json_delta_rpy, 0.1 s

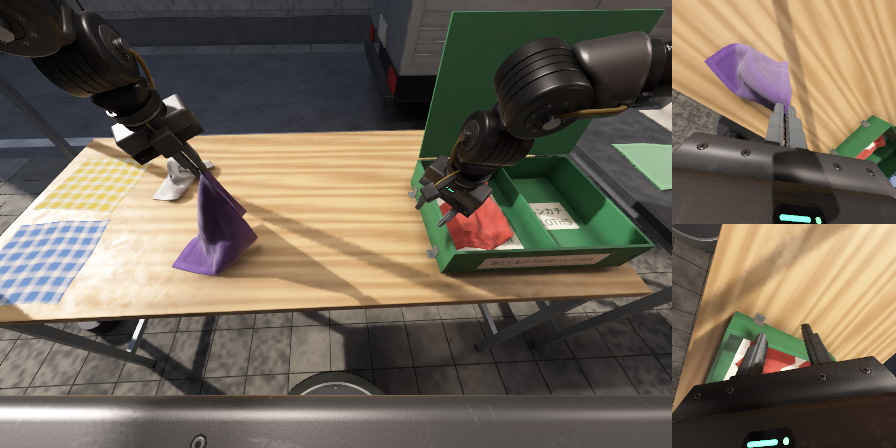R 479 -208 962, 17 9 -98, 67 72 18, 48. L 506 266 1063, 23 -12 -97, 52 -83 22, 4. Base. Head 0 52. Camera 125 0 1375, 62 0 -79, 0 -100 0

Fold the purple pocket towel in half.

{"left": {"position": {"x": 7.5, "y": -11.8, "z": 8.3}, "rotation": {"roll": -0.8, "pitch": -0.3, "yaw": 0.6}, "grip": 0.06}}
